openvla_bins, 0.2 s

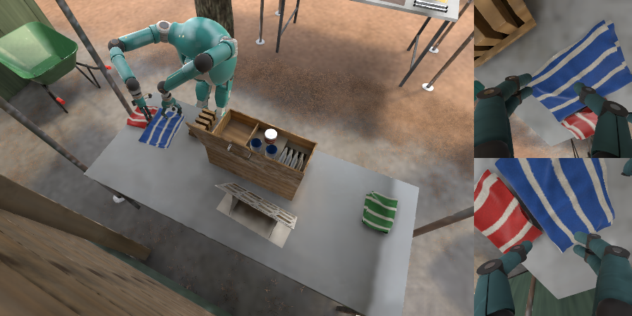R -594 -283 1599, 0 58 82, 65 62 -44, 65, tips 0 -42 145, 12 40 146, -12 40 146. L -419 -281 1612, 0 53 85, -86 43 -27, 65, tips 0 42 146, 12 -41 147, -12 -40 147. Base. Camera 1382, -3 -49 -87

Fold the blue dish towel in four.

128 127 131 129 112 104 132 128 128 128 128 128 128 128 128 128 127 130 130 128 124 120 133 128 128 128 128 128 128 128 128 128 128 128 128
